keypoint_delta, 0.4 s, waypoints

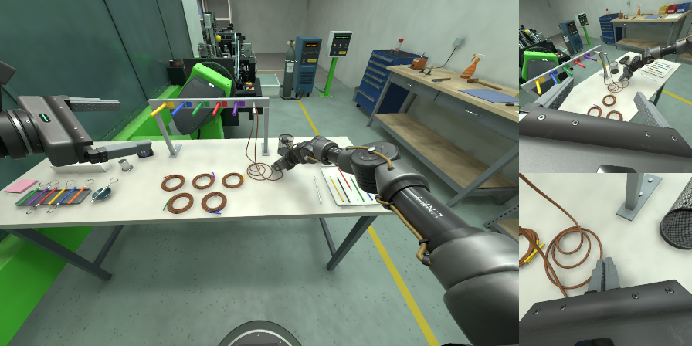R 76 570 671, -51 72 46, 67 0 74, 4. L -266 166 322, 54 31 78, 67 40 -62, 110. Camera 1442, 0 68 73, 100 0 0

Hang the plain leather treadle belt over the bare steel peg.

R490506507496494507490494501 L500500500
